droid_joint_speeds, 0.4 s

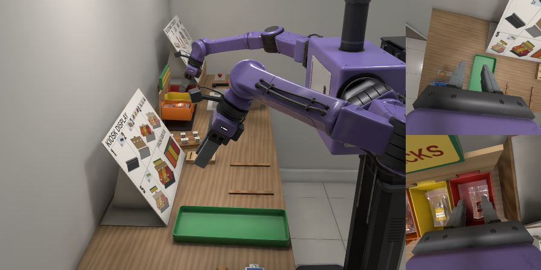R joints 92 74 72 52 94 62 -41, 561 -681 107, 45 -3 -89, -7 -100 0, 38. L joints 149 80 47 131 60 89 19, 469 289 273, 50 -4 -87, -9 -100 0, 38. Torso joints 725. Base. Camera 457 1116 725, 1 -90 -43, -100 0 -3

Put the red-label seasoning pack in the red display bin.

[0.53, 0.61, 0.11, 0.75, -0.72, 0.58, 0.09, 0.00, 0.00, 0.01, 0.00, 0.01, 0.00, 0.01, 0.00, 0.01, 0.000, 0.000, 0.000, 0.000]
